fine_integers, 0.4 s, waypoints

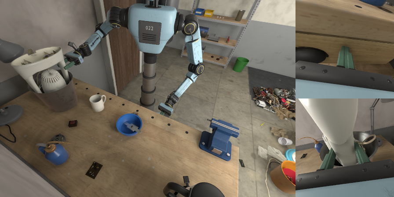R 333 -514 409, 96 -25 -14, -25 -97 1, 49. L 348 147 77, 85 -42 -31, -45 -90 0, 0. Camera 969 153 882, -71 -11 -70, -20 98 5
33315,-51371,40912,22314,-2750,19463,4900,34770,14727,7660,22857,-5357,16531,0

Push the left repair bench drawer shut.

33175,-51707,40718,22288,-2744,19345,3901,37950,13800,7625,22589,-5295,16820,0
